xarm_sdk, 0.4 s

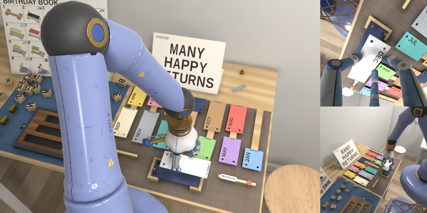R 383 -39 78, 1 -1 -100, 100 0 1, 48, tips 0 -39 147, 24 17 150, -23 17 150. Base. Camera -57 -171 896, 58 24 -78, 30 -95 -7
arm.set_servo_cartesian([383.5, -38.6, 77.5, 179.5, 0.4, 90.2])
arm.set_gripper_position(290)
arm.move_thumb(0.0, -38.8, 147.3)
arm.move_index(23.7, 17.5, 149.6)
arm.move_middle(-22.8, 17.1, 150.0)
base.move(0.0, 0.0, 0.0)

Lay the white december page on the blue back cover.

arm.set_servo_cartesian([372.5, -28.7, 73.4, 180.2, 0.0, 90.0])
arm.set_gripper_position(204)
arm.move_thumb(0.0, -23.8, 143.5)
arm.move_index(19.0, 9.4, 147.4)
arm.move_middle(-18.5, 9.1, 148.1)
base.move(0.2, 0.0, 0.0)
